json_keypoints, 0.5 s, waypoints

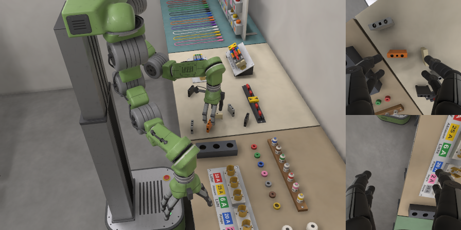R 221 -562 141, 0 0 -100, 98 22 0, 126, tips 18 -74 147, 18 74 147, -18 74 147, -18 -74 147. L 397 -62 81, 0 1 -100, 48 88 1, 85, tips 18 50 147, 18 -51 146, -18 -50 146, -18 50 146. Base. Camera 190 -1174 1057, 2 76 -65, 99 -8 -7
{"right": {"points": [220.6, -562.5, 261.5, 149.3, -577.9, 141.4, 291.9, -546.3, 141.5], "thumb": [18.4, -73.9, 146.7], "index": [18.4, 73.7, 146.7], "middle": [-18.4, 73.7, 146.7], "ring": [-18.4, -73.7, 146.7]}, "left": {"points": [397.2, -63.3, 201.3, 422.4, -15.7, 81.9, 371.9, -107.5, 80.7], "thumb": [18.4, 50.2, 146.5], "index": [18.4, -50.6, 146.4], "middle": [-18.4, -49.9, 146.4], "ring": [-18.4, 49.6, 146.4]}, "base": [0.0, 0.0, 0.000]}

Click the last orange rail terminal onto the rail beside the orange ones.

{"right": {"points": [220.3, -562.0, 261.7, 149.1, -577.4, 141.5, 291.8, -545.8, 141.8], "index": [18.4, 73.6, 146.7], "middle": [-18.4, 73.6, 146.7], "ring": [-18.4, -73.6, 146.7]}, "left": {"points": [395.3, -76.9, 195.8, 420.7, -30.8, 75.9, 371.7, -123.1, 75.6], "thumb": [18.1, 50.3, 146.6], "index": [18.4, -50.7, 146.7], "middle": [-18.4, -50.0, 146.5], "ring": [-18.4, 49.6, 146.3]}}
